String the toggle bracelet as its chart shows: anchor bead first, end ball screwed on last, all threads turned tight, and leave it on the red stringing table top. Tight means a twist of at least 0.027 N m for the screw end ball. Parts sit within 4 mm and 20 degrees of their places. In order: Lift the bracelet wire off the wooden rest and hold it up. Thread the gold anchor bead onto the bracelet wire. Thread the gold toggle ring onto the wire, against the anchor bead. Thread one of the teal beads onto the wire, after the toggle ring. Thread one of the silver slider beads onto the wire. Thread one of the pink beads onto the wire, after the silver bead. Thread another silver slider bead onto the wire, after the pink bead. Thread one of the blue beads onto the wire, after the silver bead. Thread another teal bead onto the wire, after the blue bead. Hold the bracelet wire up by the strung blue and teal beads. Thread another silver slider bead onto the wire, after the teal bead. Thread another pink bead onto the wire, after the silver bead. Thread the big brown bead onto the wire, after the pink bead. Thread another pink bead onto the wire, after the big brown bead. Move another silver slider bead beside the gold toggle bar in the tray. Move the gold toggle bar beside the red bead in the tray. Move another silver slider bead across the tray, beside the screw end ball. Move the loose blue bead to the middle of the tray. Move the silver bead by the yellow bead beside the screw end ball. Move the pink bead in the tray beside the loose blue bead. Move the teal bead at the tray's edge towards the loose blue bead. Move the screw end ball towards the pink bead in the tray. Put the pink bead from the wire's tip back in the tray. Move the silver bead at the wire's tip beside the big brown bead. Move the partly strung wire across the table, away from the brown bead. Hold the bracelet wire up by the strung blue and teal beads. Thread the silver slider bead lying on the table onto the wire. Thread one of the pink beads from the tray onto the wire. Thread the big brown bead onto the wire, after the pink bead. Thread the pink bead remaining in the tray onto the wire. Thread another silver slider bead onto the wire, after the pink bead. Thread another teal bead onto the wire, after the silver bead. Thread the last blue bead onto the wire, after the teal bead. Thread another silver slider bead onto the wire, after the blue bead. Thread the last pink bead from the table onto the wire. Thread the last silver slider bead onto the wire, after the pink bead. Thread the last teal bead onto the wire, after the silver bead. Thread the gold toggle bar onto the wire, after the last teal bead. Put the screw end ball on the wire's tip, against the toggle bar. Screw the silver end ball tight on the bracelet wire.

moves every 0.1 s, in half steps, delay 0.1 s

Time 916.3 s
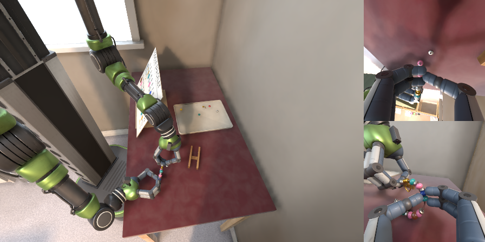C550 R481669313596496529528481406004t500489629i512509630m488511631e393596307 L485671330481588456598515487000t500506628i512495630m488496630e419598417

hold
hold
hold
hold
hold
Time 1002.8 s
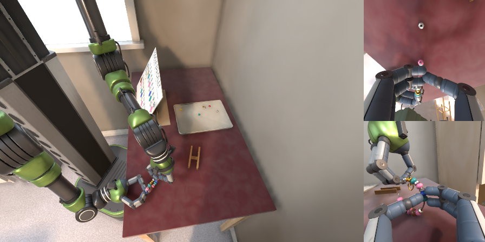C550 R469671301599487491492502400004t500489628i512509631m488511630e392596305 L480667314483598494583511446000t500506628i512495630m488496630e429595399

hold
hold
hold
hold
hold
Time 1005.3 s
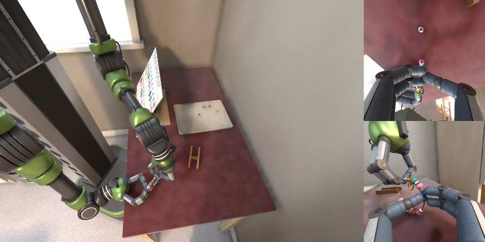C550 R470671303599487491492502400004t500489628i512509631m488511630e392596306 L481667316483598494583511446000t500506628i512495630m488496630e429595400

hold
hold
hold
hold
hold
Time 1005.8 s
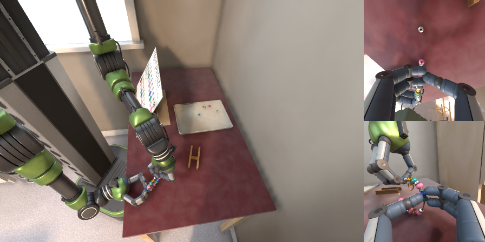C550 R470671303599487491492502400004t500489628i512509631m488511630e392596306 L481667316483598494583511446000t500506628i512495630m488496630e429595400

hold
hold
hold
hold
hold
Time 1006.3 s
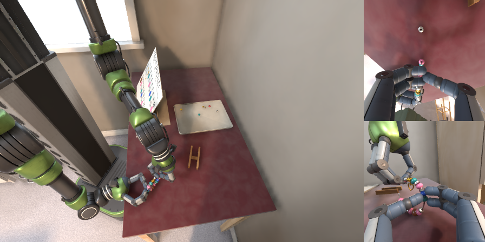C550 R470671303599487491492502400004t500489628i512509631m488511630e392596306 L481667316483598494583511446000t500506628i512495630m488496630e429595400

hold
hold
hold
hold
hold
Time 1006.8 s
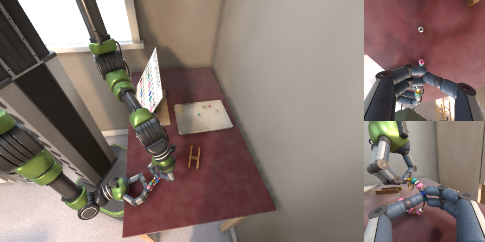C550 R470671303599487491492502400004t500489628i512509631m488511630e392596306 L481667316483598494583511446000t500506628i512495630m488496630e429595400

hold
hold
hold
hold
hold
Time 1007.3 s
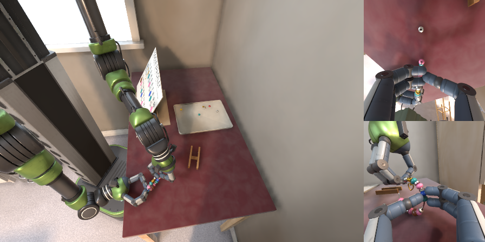C550 R470671303599487491492502400004t500489628i512509631m488511630e392596306 L481667316483598494583511446000t500506628i512495630m488496630e429595400

hold
hold
hold
hold
hold
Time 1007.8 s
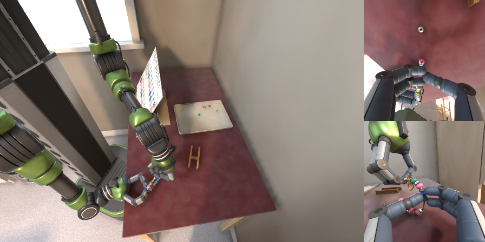C550 R470671303599487491492502400004t500489628i512509631m488511630e392596306 L481667316483598494583511446000t500506628i512495630m488496630e429595400

hold
hold
hold
hold
hold
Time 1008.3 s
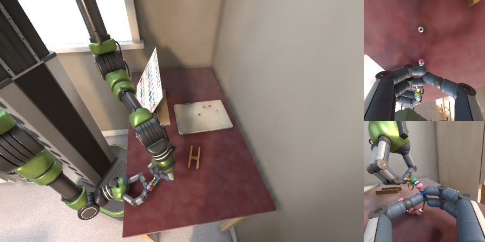C550 R470671303599487491492502400004t500489628i512509631m488511630e392596306 L481667316483598494583511446000t500506628i512495630m488496630e429595400

hold
hold
L498498504
R498498504
R497498505 L498498507
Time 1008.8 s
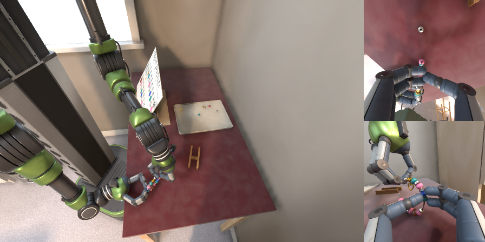C550 R470671303599487491492502400004t500489628i512509631m488511630e392596306 L481667316483598494583511446000t500506628i512495630m488496630e429595400

R496498508 L496498508
R496498511 L496498511
R494500512 L494498512
R494500512 L496498511
R496500511 L496498511
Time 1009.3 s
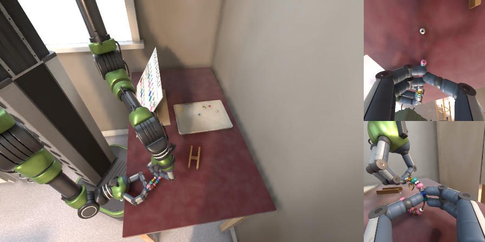C550 R470671304599487491492502400004t500489628i512509631m488511630e390597308 L481667317483598494583511446000t500506628i512495630m488496630e429595401

R498498510 L498500510
R498498507 L496500508
hold
hold
hold
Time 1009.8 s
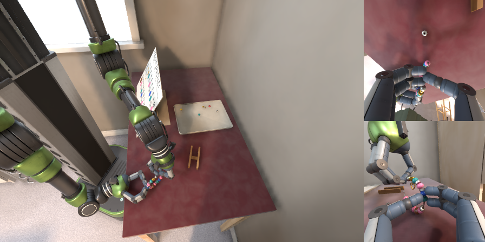C550 R470671306599487491492502400004t500489628i512509631m488511630e389597309 L480667319483598494583511446000t500506628i512495630m488496630e428595403

hold
hold
hold
hold
hold
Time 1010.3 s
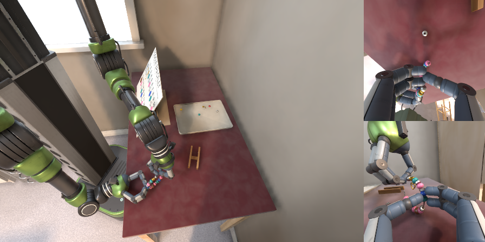C550 R470671306599487491492502400004t500489628i512509631m488511630e389597309 L480667319483598494583511446000t500506628i512495630m488496630e428596403

hold
hold
hold
hold
hold
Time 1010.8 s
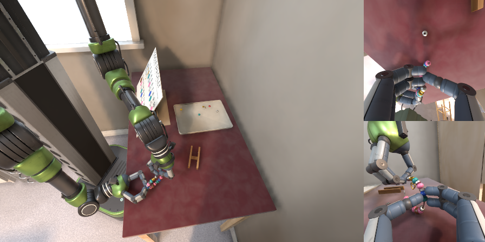C550 R470671306599487491492502400004t500489628i512509631m488511630e389597309 L480667319483598494583511446000t500506628i512495630m488496630e428595403

hold
hold
hold
hold
hold
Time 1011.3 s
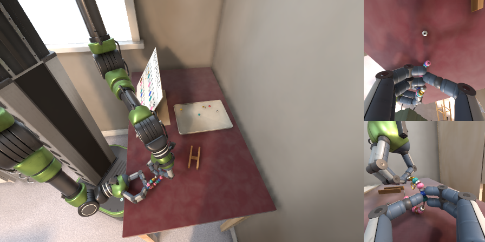C550 R470671306599487491492502400004t500489628i512509631m488511630e389597309 L480667319483598494583511446000t500506628i512495630m488496630e428595403

hold
hold
hold
hold
hold
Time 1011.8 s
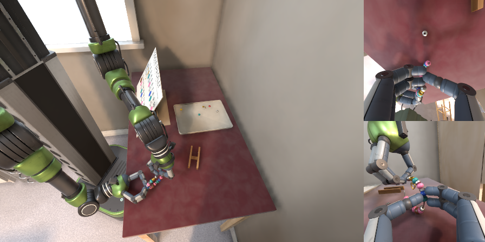C550 R470671306599487491492502400004t500489628i512509631m488511630e389597309 L480667319483598494583511446000t500506628i512495630m488496630e428595403

hold
hold
hold
hold
hold
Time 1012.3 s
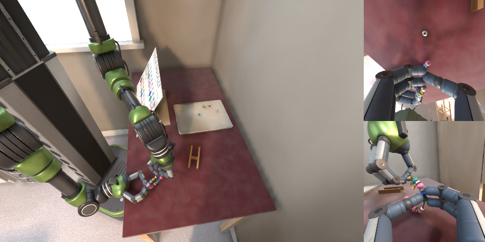C550 R470671306599487491492502400004t500489628i512509631m488511630e389597309 L480667319483598494583511446000t500506628i512495630m488496630e428595403

hold
hold
hold
hold
hold
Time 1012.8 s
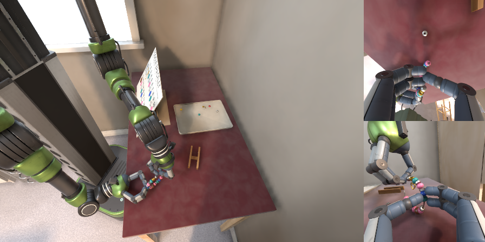C550 R470671306599487491492502400004t500489628i512509631m488511630e389597309 L480667319483598494583511446000t500506628i512495630m488496630e428595403

hold
hold
hold
hold
L501498504t500501500i500499500m500499500
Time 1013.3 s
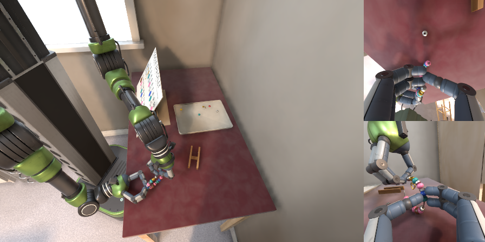C550 R470671306599487491492502400004t500489628i512509631m488511630e389597309 L480667319483598494583511446000t500506628i512495630m488496630e428595403

L502500506t500506501i500494501m500494501
L502500506500504500500t500512501i500488501m500487501
L501500504500506500500t500513501i500487501m500486501
L498498501500508500500m500490500
L497496497500510500500i500495500
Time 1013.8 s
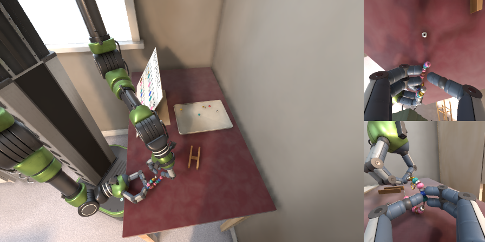C550 R469671306599487491492502400004t500489628i512509631m488511630e389597309 L481667319483598494583511445013t500516629i512486631m488486631e428596403

L495496494500510500500
L492496491500510500500
L491496489499508498500
L489496486
L489494486
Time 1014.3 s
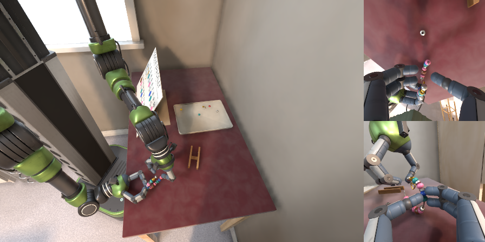C550 R470671306599487491492502400004t500489628i512509631m488511630e389597309 L480667318483598495579511440022t500520630i512481631m488481631e428595402

L489494486500502500500
L490494488
L492496491
L495498494
hold
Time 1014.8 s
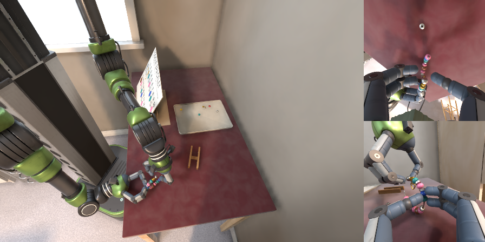C550 R469671306599487491492502400004t500489628i512509631m488511630e389597309 L478666315483598495578511438022t500520630i512481631m488481631e428595401

hold
L498498501
hold
hold
hold
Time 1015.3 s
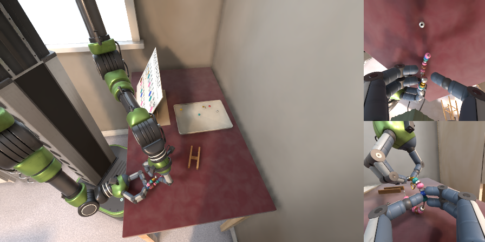C550 R470671306599487491492502400004t500489628i512509631m488511630e389597309 L478666315483598495578511438022t500520630i512481631m488481631e429595400

hold
hold
hold
hold
hold
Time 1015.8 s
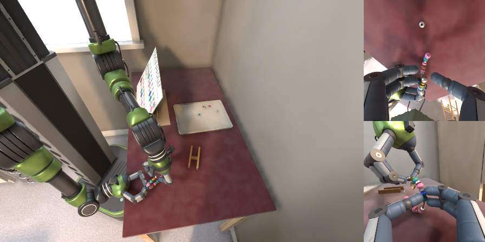C550 R469671306599487491492502400004t500489628i512509631m488511630e389597309 L478666315483598495578511438022t500520630i512481631m488481631e429595400

hold
hold
hold
hold
hold
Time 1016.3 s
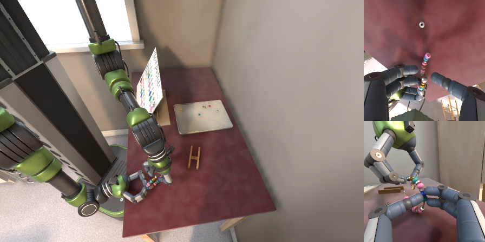C550 R470671306599487491492502400004t500489628i512509631m488511630e389597309 L478666315483598495578511438022t500520630i512481631m488481631e428595400

hold
hold
hold
hold
hold
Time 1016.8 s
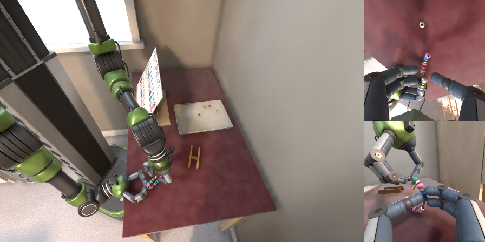C550 R470671306599487491492502400004t500489628i512509631m488511630e389597309 L478666315483598495578511438022t500520630i512481631m488481631e429595400

hold
hold
hold
hold
hold
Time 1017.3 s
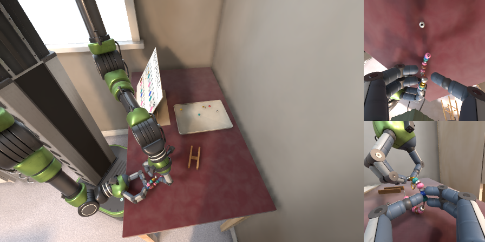C550 R469671306599487491492502400004t500489628i512509631m488511630e389597309 L478666315483598495578511438022t500520630i512481631m488481631e429595400

hold
hold
hold
hold
hold
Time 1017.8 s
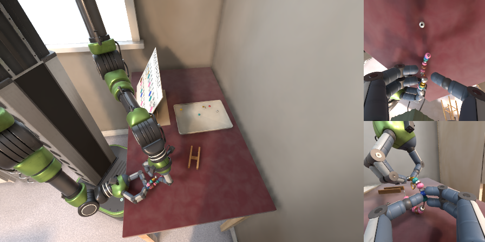C550 R469671306599487491492502400004t500489628i512509631m488511630e389597309 L478666315483598495578511438022t500520630i512481631m488481631e429595400

hold
hold
hold
hold
hold
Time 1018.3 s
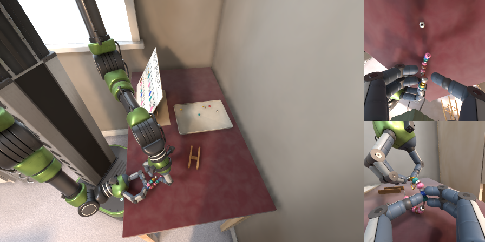C550 R470671306599487491492502400004t500489628i512509631m488511630e389597309 L478666315483598495578511438022t500520630i512481631m488481631e429595400

hold
hold
hold
hold
hold
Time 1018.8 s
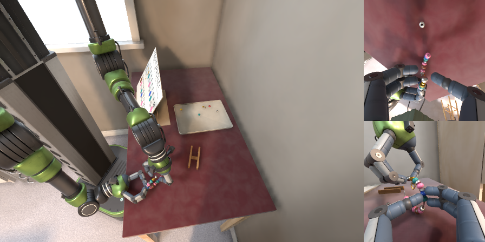C550 R470671306599487491492502400004t500489628i512509631m488511630e389597309 L478666315483598495578511438022t500520630i512481631m488481631e429595400

hold
hold
hold
Lt500495500i500505500m500505500
hold
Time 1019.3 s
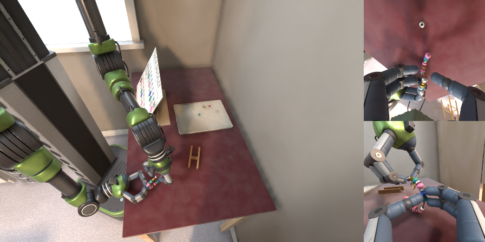C550 R469671306599487491492502400004t500489628i512509631m488511630e389597309 L478666315483598495578511438022t500520630i512481631m488481631e429595400

Lt500495500i500505500m500505500
Lt500495500i500505500m500505500
Lt500495500i500505500m500505500
Lt500495500i500505500m500505500
Lt500495500i500505500m500505500
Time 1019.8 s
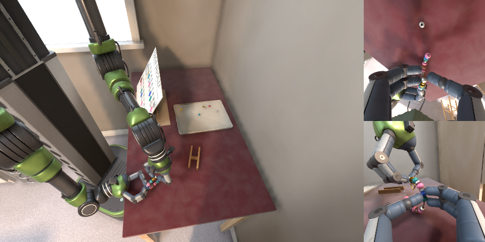C550 R469671306599487491492502400004t500489628i512509631m488511630e389597309 L478666315483598495578511438008t500513630i512488631m488488631e429595400

Lt500500499i500505500m500500499
Lt500499499i500503500m500502499
Lt500497498i500501499m500503498
hold
hold
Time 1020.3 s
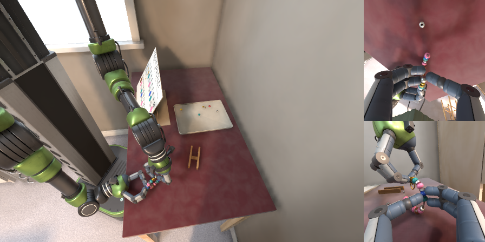C550 R470671306599487491492502400004t500489628i512509631m488511630e389597309 L478666315483598495578511438003t500511630i512493631m488489631e428595400

Lm500504498
hold
hold
L500498503500498500500
R500498503 L498498504500494500500
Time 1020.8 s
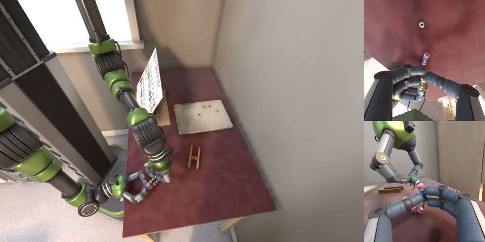C550 R470671306599487491492502400004t500489628i512509631m488511630e389597309 L478666315483598495578511438002t500510629i512493630m488489631e428595400

L498498507500488500500
R501498504 L496498508500484500500
R501498504 L495498509498480501500
R501498507 L494498512499476498500
L493498511499476498500
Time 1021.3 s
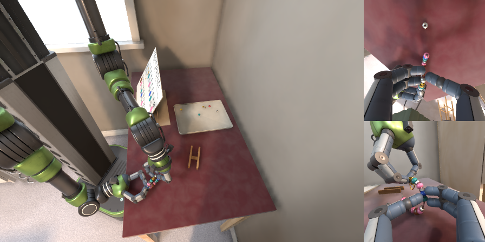C550 R470671306599487491492502400004t500489628i512509631m488511630e389597309 L478666315483598494582511444002t500510629i512493630m488489631e428595401

R501500507 L493500511500478500500
L493500511500482500500
L493500508500486500500
R501498502 L497498505
hold
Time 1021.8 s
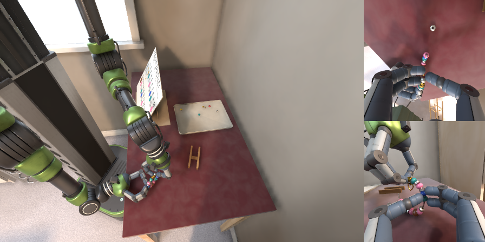C550 R470671307599487491492502400004t500489628i512509631m488511630e390597309 L477666317484598492589511456002t500510629i512493630m488489631e426596403

hold
hold
L497500503500498500500
R498500504 L498500504500496500500
L495500507500492500500t500498499
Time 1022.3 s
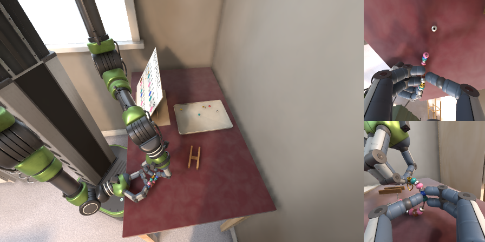C550 R470671307599487491492502400004t500489628i512509631m488511630e390597309 L477666317484598491590511457002t500510629i512493630m488489631e426596403

R499500506 L496500508500490500500
R498498507 L493500511500488500500
R499498508 L493500511500486500500
R499498508 L493500511500486500500
R499498508 L493498511500486500500
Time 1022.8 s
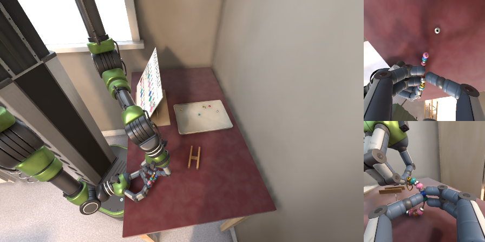C550 R470671308599487491491502400004t500489628i512509631m488511630e390597309 L476666319485598490592511463002t500510629i512493630m488489631e425596404

L493498508500488500500
L495498507
R498498504
Rt500503499i500497496m500493495 L497498503500498500500
hold
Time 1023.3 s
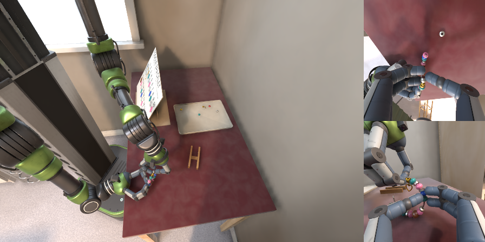C550 R470671308599487491492502400004t500489628i512509631m488511630e389597310 L475666320485598489595511470002t500510629i512493630m488489631e424596406

hold
Ri500498499m500492495
hold
Rt500501500i500501502m500494496
Ri500502502
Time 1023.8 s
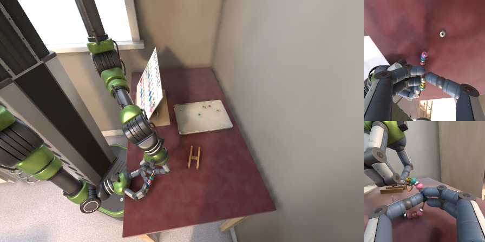C550 R470671309599487491492502400003t500489629i512507628m488511630e389597310 L475666320485598489595511470002t500510629i512493630m488489631e424596406

Rt500502500
hold
Ri500498499
hold
hold
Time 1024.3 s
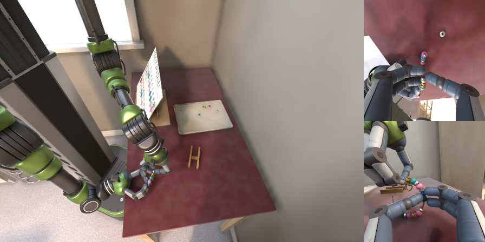C550 R470671309599487491492502400004t500489629i512509630m488511630e389597310 L475666320485598489595511470002t500510629i512493630m488489631e424596406

Rt500502499i500499499m500495497
Rt500501499i500501500m500495498
Rm500496498
hold
Rt500501500m500497498
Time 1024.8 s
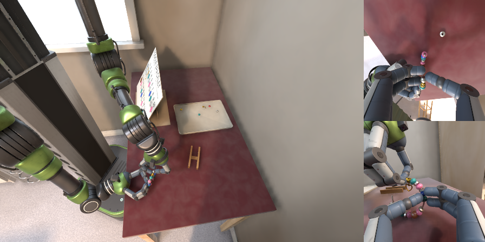C550 R470671309599487491492502400003t500489629i512508629m488511630e389597310 L475666320485598489595511470002t500510629i512493630m488489631e424596406

hold
hold
hold
R498498501498502501500 L498500501499500498500
R498498501500504503500 L498500501499500496500
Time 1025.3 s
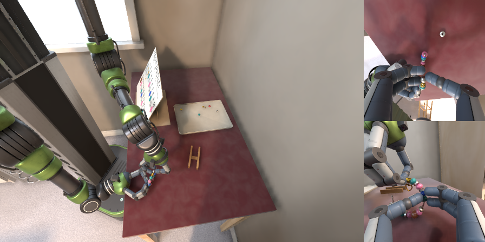C550 R470671309599487491492502400004t500489629i512508629m488511630e389597310 L475666320485598489595511470002t500510629i512493630m488489631e424596406

R498498501499506506500 L497498503498500494500
R500498503501506507500 L497498503497500493500
R498498504501506507500 L495498504497500493500
R498498501501506507500t500501499m500499500 L497498503497500493500
R498498501501508507500t500502499m500499501 L497498503497500493500
